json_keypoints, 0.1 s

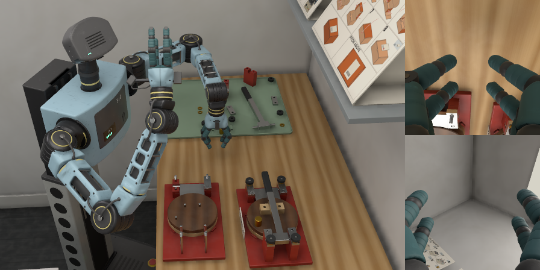R 350 -67 679, -25 61 75, 29 -70 66, 99, tips 19 -58 131, 19 58 131, -19 58 131, -19 -58 131. L 404 232 107, 2 -5 -100, 90 43 0, 34, tips 19 25 131, 19 -25 131, -19 -26 131, -19 26 131. Base. Camera 876 -1110 1282, -28 73 -63, 93 36 0
{"right": {"points": [380.8, -140.0, 588.8, 333.1, -25.7, 640.0, 367.3, -108.9, 718.5], "thumb": [18.6, -57.8, 130.9], "index": [18.6, 57.9, 131.3], "middle": [-18.6, 57.9, 131.0], "ring": [-18.6, -58.0, 131.1]}, "left": {"points": [401.4, 237.9, 226.5, 428.9, 243.9, 106.7, 379.8, 220.5, 106.6], "thumb": [18.6, 25.2, 130.7], "index": [18.6, -25.5, 130.9], "middle": [-18.6, -25.7, 131.0], "ring": [-18.6, 25.5, 130.7]}, "base": [0.0, 0.0, 0.000]}

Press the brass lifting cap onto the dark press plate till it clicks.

{"right": {"points": [380.5, -139.9, 589.0, 332.8, -25.5, 640.2, 367.0, -108.9, 718.7], "thumb": [18.6, -58.2, 130.9], "index": [18.6, 57.8, 131.3], "middle": [-18.6, 57.3, 131.2]}, "left": {"points": [385.9, 316.8, 225.8, 413.7, 322.3, 106.0, 364.9, 298.0, 106.1], "thumb": [18.6, 24.4, 130.7], "index": [18.6, -25.6, 130.8], "middle": [-18.6, -25.8, 130.9], "ring": [-18.6, 25.7, 130.6]}}
